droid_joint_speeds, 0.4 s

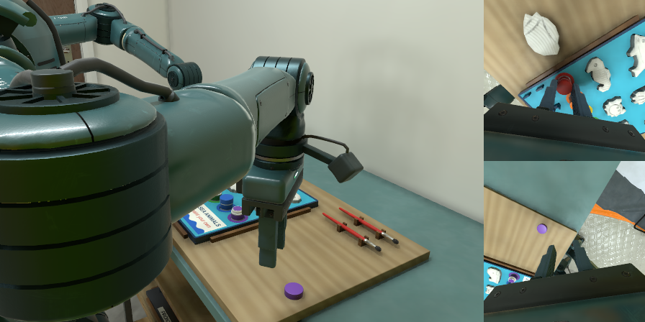R joints 104 87 -105 127 -90 88 91, 329 -359 135, 0 0 -100, -77 -64 0, 33. L joints 96 33 -112 108 89 -71 119, 419 118 62, 0 0 -100, 71 -70 0, 27. Torso joints 393. Base. Camera 71 -711 431, 48 80 -38, 86 -51 1

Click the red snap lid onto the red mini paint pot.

[0.00, -0.01, 0.00, -0.01, 0.00, 0.00, 0.00, 0.70, -0.04, 0.00, -0.01, -0.02, -0.03, 0.02, -0.01, 0.84, -0.001, 0.000, 0.000, 0.000]
